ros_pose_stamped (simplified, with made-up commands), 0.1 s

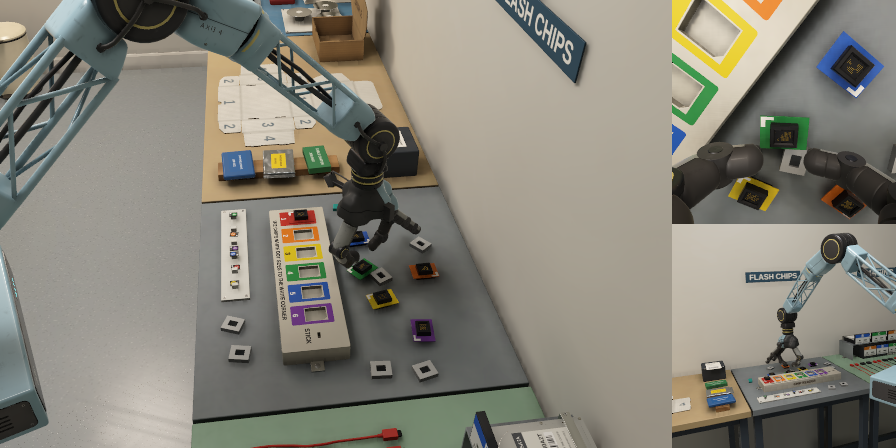R 789 43 53, 0 0 -100, 96 26 0, 33, tips 0 -29 158, 30 124 157, 0 27 160, -30 124 157. Camera 258 -768 899, 39 68 -62, 87 -49 1
pose: {position: {x: 0.7885, y: 0.0430, z: 0.0534}, orientation: {x: 0.606, y: 0.795, z: -0.001, w: 0.000}}
gripper: {position: 0.0330}
thumb: {thumb_x: 0.0000, thumb_y: -0.0295, thumb_z: 0.1576}
index: {index_x: 0.0303, index_y: 0.1244, index_z: 0.1568}
middle: {middle_x: 0.0000, middle_y: 0.0268, middle_z: 0.1599}
ring: {ring_x: -0.0303, ring_y: 0.1244, ring_z: 0.1573}

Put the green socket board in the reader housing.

pose: {position: {x: 0.7892, y: 0.0439, z: 0.0462}, orientation: {x: 0.606, y: 0.795, z: -0.001, w: 0.000}}
gripper: {position: 0.0331}
thumb: {thumb_x: 0.0000, thumb_y: -0.0296, thumb_z: 0.1579}
index: {index_x: 0.0303, index_y: 0.1244, index_z: 0.1567}
middle: {middle_x: 0.0000, middle_y: 0.0269, middle_z: 0.1598}
ring: {ring_x: -0.0303, ring_y: 0.1247, ring_z: 0.1570}
